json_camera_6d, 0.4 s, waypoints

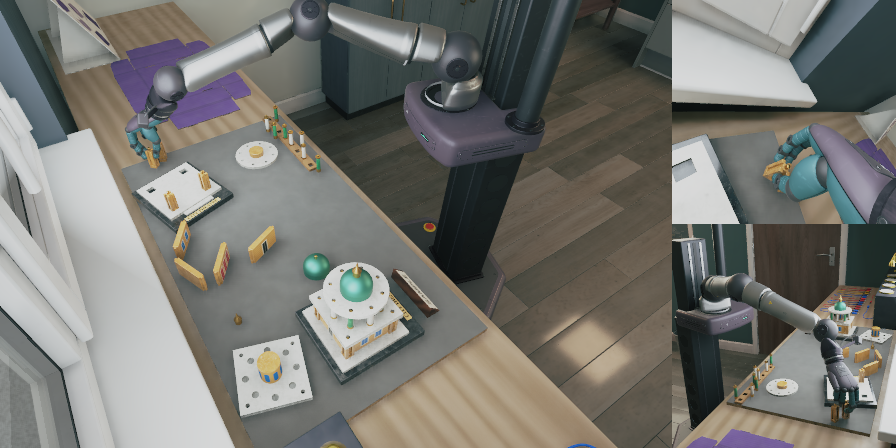R -487 -186 1195, 1 69 73, -97 -17 16, 13, tips 15 32 125, 24 60 126, 6 61 125, -10 41 58, -21 39 53. Base. Camera 798, -1 -69 -73
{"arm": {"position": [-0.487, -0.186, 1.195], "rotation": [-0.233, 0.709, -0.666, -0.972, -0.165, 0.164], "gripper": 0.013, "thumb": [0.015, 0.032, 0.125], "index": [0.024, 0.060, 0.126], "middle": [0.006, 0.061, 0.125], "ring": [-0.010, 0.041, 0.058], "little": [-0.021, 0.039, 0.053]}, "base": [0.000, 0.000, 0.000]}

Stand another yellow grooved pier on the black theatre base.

{"arm": {"position": [-0.457, -0.204, 1.154], "rotation": [-0.398, 0.665, -0.633, -0.918, -0.283, 0.279], "gripper": 0.000, "thumb": [0.016, 0.045, 0.121], "index": [0.023, 0.052, 0.123], "middle": [0.006, 0.056, 0.123], "ring": [-0.011, 0.042, 0.056], "little": [-0.021, 0.040, 0.052]}, "base": [0.000, 0.000, 0.000]}
